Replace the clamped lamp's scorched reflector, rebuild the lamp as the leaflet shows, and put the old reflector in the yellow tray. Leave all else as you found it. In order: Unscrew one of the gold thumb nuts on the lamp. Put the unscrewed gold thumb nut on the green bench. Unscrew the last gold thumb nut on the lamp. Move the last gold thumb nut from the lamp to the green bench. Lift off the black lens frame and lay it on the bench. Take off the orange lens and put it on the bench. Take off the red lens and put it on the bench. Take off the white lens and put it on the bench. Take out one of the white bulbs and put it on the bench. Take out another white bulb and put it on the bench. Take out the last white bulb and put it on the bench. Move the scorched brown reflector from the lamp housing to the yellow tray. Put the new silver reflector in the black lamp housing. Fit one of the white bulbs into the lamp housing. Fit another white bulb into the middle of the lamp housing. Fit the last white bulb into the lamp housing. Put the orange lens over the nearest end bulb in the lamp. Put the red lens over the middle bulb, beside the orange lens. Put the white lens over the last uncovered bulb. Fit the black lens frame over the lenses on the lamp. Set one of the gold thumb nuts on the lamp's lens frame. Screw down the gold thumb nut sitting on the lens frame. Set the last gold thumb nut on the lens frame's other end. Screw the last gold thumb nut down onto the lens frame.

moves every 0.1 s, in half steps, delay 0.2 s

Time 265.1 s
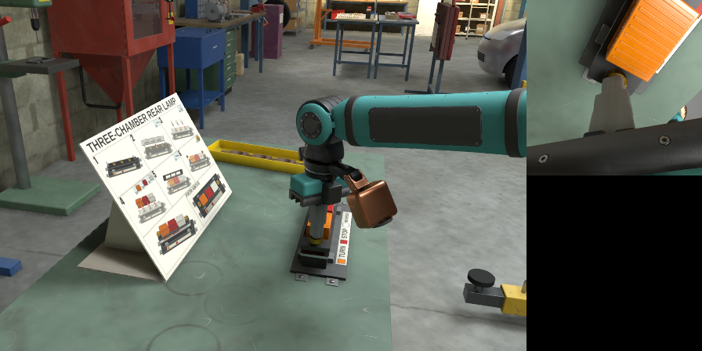C523 R532619452500600500585500553000

R502512498500646500500
R502512498500652500500
R502512498500654500500
R502512498500654502500
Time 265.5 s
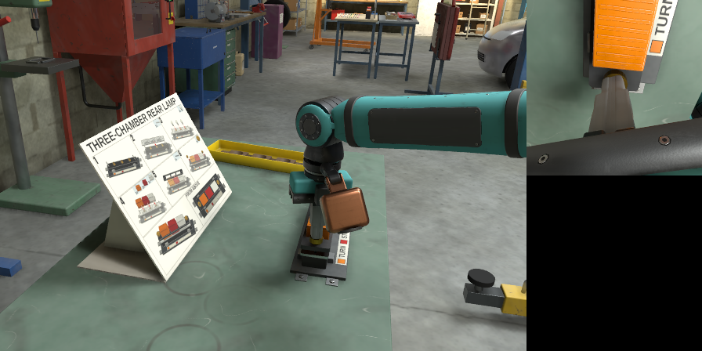C523 R532619452500600500600500502000

R502512496500654502500
R502512496500654502500
R502512496500654500500
R500510496500654500500
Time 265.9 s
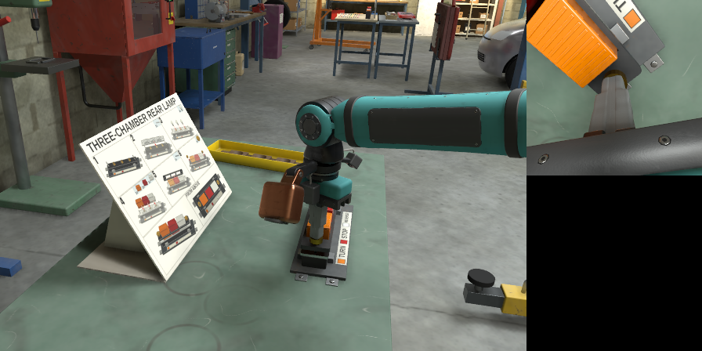C523 R532619452500600500568500427000

R500510496500654500500
R500510498500654502500
R500510498500654502500
R500510498500654500500
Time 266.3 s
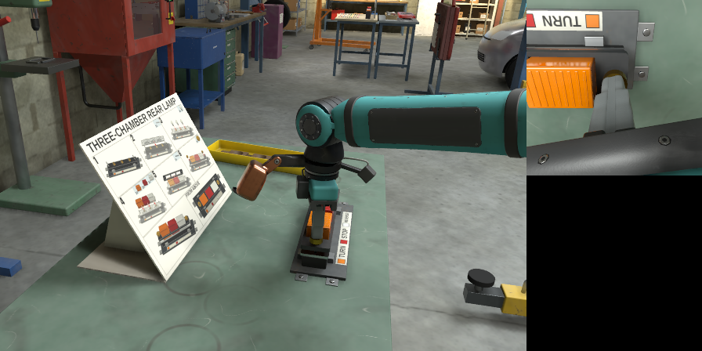C523 R532619452500600500491500400000

R500510498500654500500
R500510498500654500500
R500510498500654500500
R500510498500654500500
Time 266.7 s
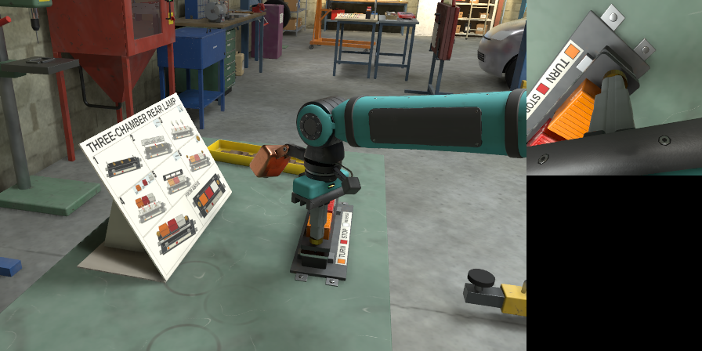C523 R532619452500600500427500432000

R500510498500654500500
R500510498500654500500
R500510500500654500500
R500510500500654500500
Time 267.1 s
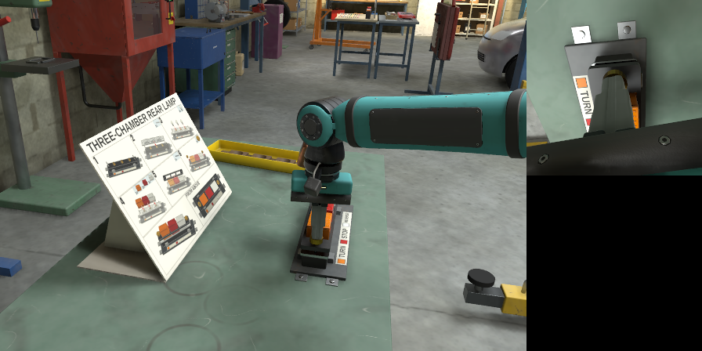C523 R532619452500600500402500519000

R500510500500654500500
R500510500500654500500
R502510500498654500500
R502510500498654500500
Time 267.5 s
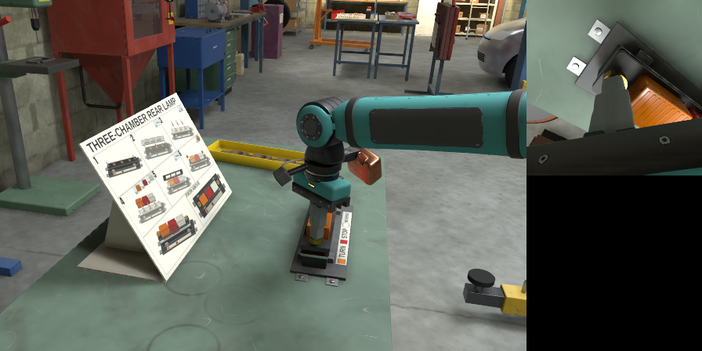C523 R532619452500600500448500586000

R502510500498646500500
R502510498500606500500
R502510498500562500500
hold
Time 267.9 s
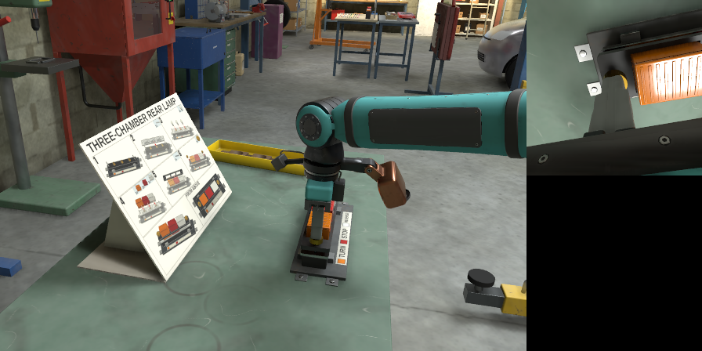C523 R532619452500600500528500596000

hold
hold
hold
R502498498
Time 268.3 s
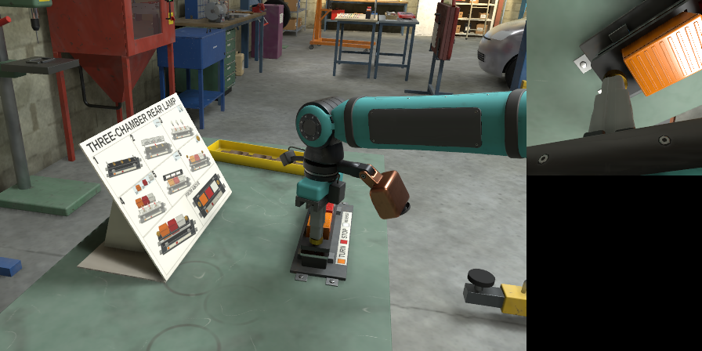C523 R532619452500600500552500585000

R502490498500494500500
R502488498500454500500
R502488498500410500500
R502492500500374500500
R502496500500356500500
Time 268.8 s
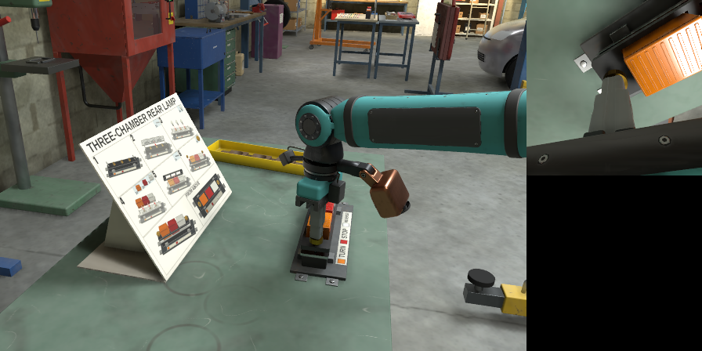C523 R532619452500600500548500588000

R502496498500350500500
R502496498500348500500
R502496498500350500500
R502498498500350502500
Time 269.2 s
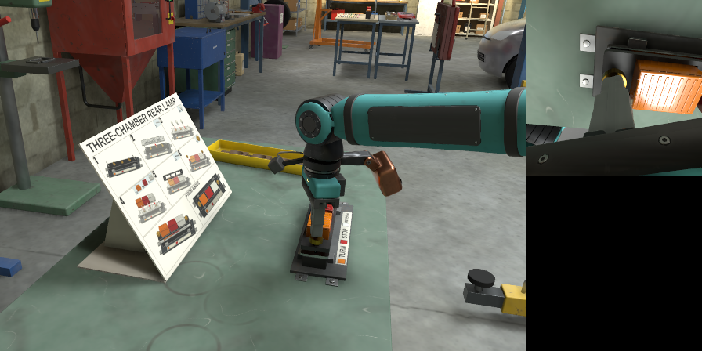C523 R532618452500600500477500597000

R502498498500348502500
R504498498502348502500
R504498498502348502500
R504498498502348502500
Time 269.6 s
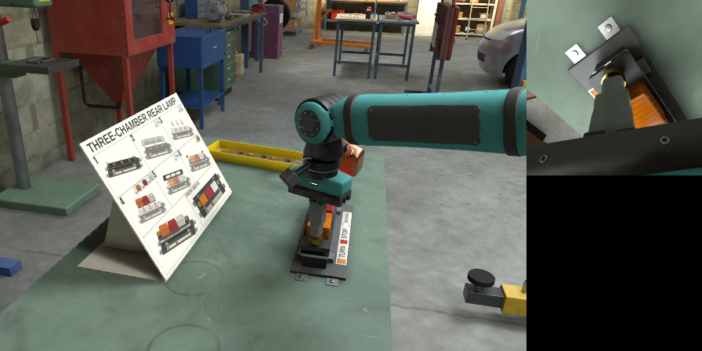C523 R532618452500600499412501548000

R502498498500350500500
R502496498500350500500
R502496500500350500500
R502496500500348502500
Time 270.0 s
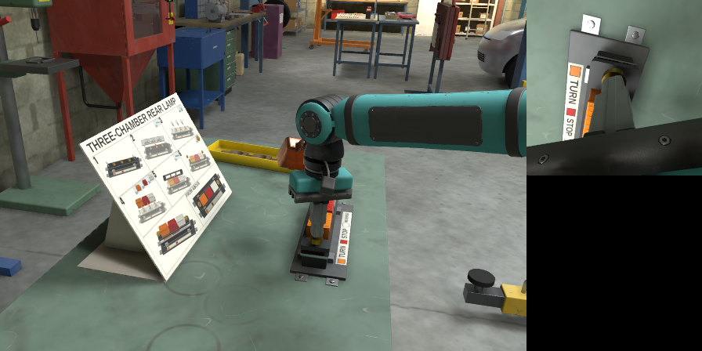C523 R532618452500600500403500477000

R502498500500348502500
R502498498500348502500
R502498498500348500500
R502498498498348500500
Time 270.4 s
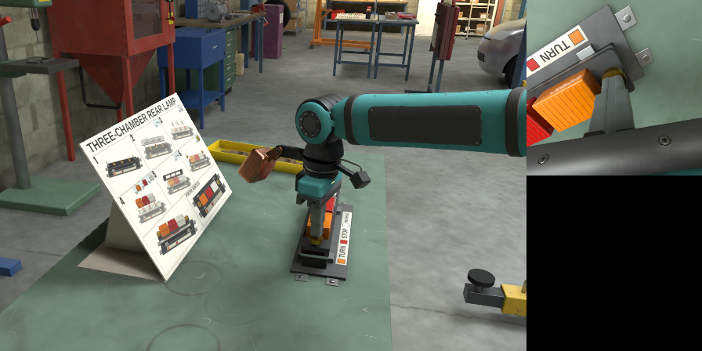C523 R532618452500600500461500408000

R502498498498348500500
R502498500498350500500
R502498500500350500500
R502498498500350500500
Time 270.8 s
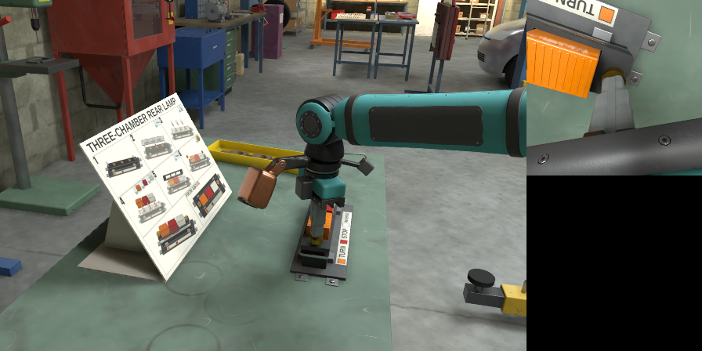C523 R532618452500600500533500406000

R502498498500348500500
R502496498500348500500
R502496500500348498500
R502498500500356498500
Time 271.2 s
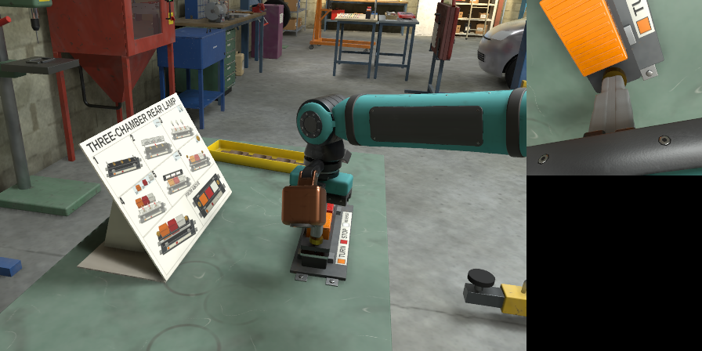C523 R532618452500600500596500471000

R502510498500396498500
R502520498500448500500
R502518498500522500500
R502512498500584500500
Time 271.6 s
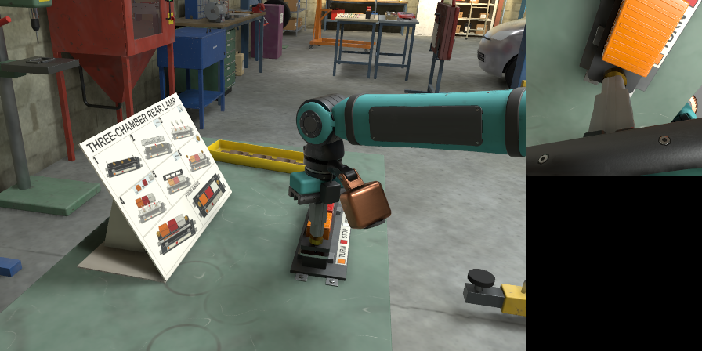C523 R532618452500600500588500547000

R502512498500626500500
R502512498500646500500
R502512498500652500500
R502512498500654500500
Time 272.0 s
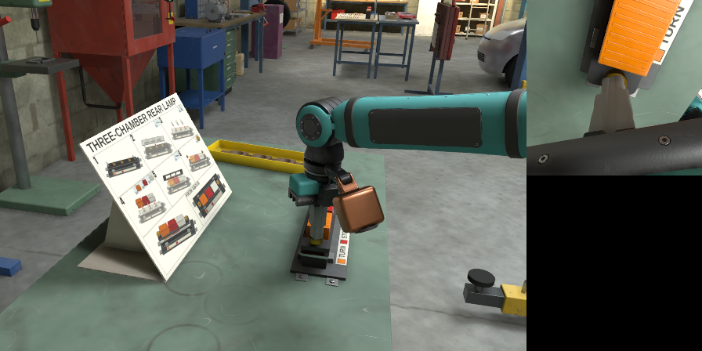C523 R532619452500600500595500531000

R502512498500654502500
R502512498500654502500
R502512498500654502500
R502510498500654500500
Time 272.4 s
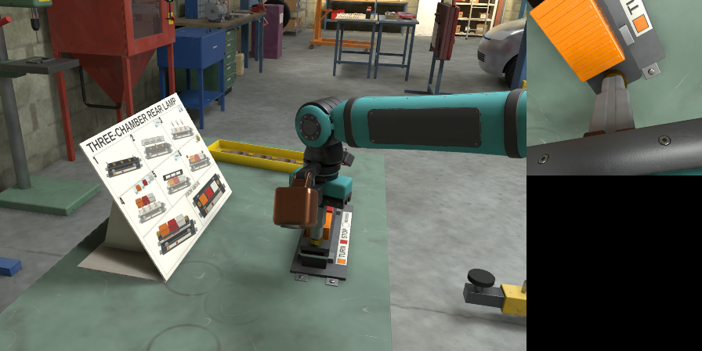C523 R532619452500600500582500443000

R502510498500654500500
R502510498500654500500
R500510498500654500500
R500510498500654500500
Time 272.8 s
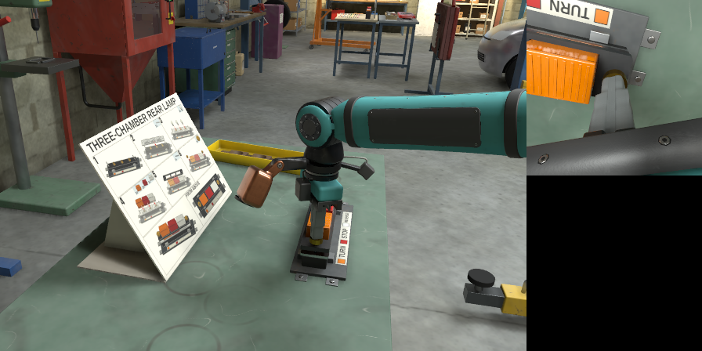C523 R532619452500600500513500401000

R500510498500654500500
R500510498500654500500
R500510498500654500500
R500510498500654500500
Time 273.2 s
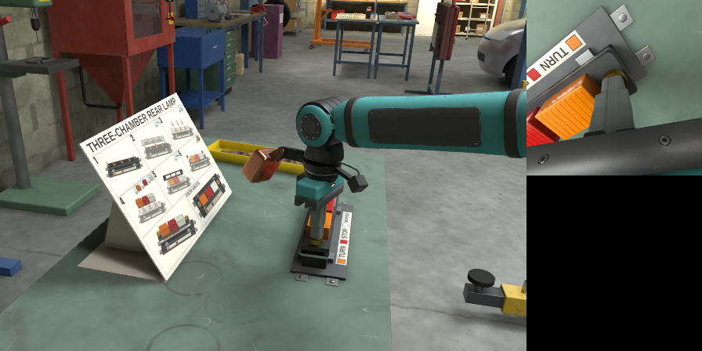C523 R532619452500600500443500418000

R500510498500654500500
R500510498500654500500
R500510498500654500500
R500510498500654500500
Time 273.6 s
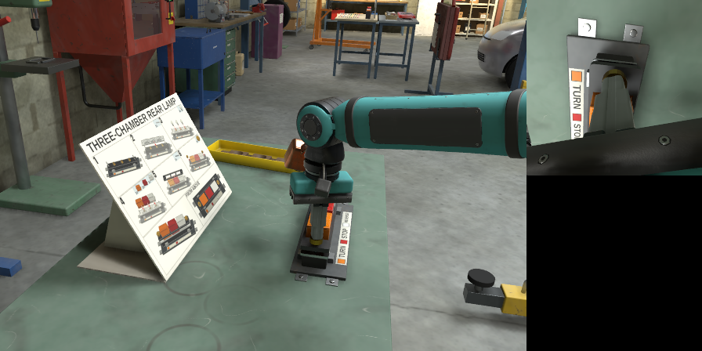C523 R532619452500600500400500498000

R500510498500654500500
R500510498500654500500
R500510498498654500500
R500510498498654500500
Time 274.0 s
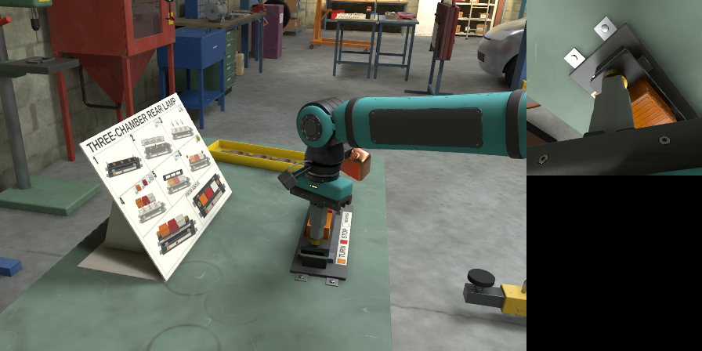C523 R532619452500600500432500573000

R500510498498654500500
R500510498500646500500
R502510498500608500500
hold
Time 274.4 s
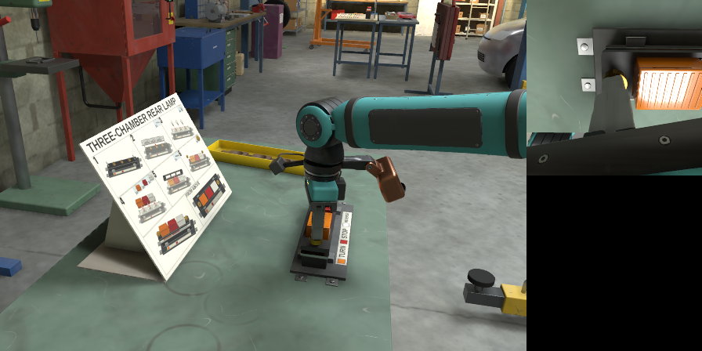C523 R532619452500600500508500600000

hold
hold
hold
hold
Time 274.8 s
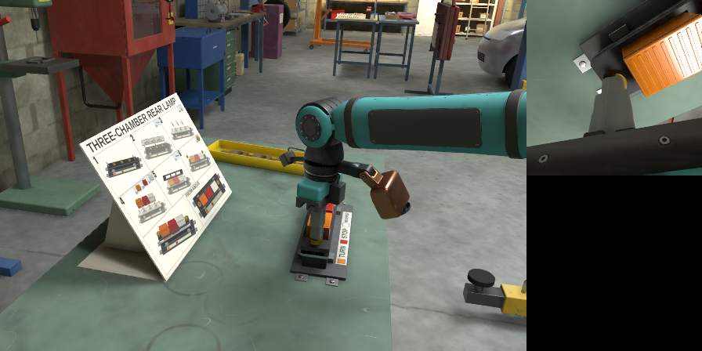C523 R532619452500600500552500586000

R502498498
R502490498500494500500
R502488498500456500500
R502488498500410500500
R502492500500374500500
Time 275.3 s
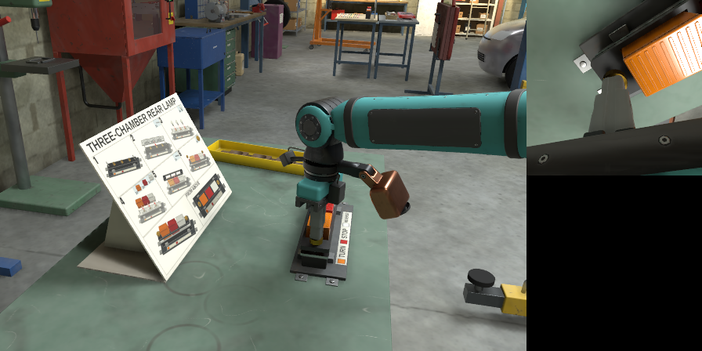C523 R532619452500600500551500586000

R502494500500356500500
R502496500500350500500
R502496498500348500500
R502498498500350500500
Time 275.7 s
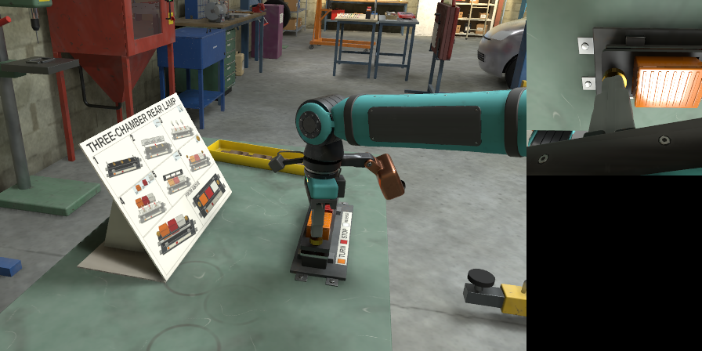C523 R532618452500600500487500599000

R502498498500350502500
R502498498500350502500
R502498498500348502500
R502498498502348502500
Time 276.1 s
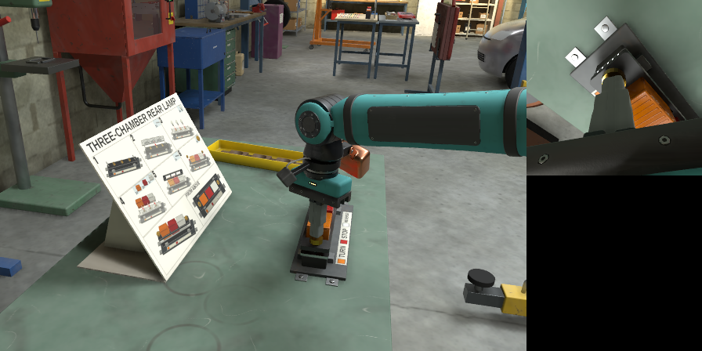C523 R532618452501600499424501565000

R502498498502348502500
R502498498502348502500
R502496498500348500500
R502496498500348500500
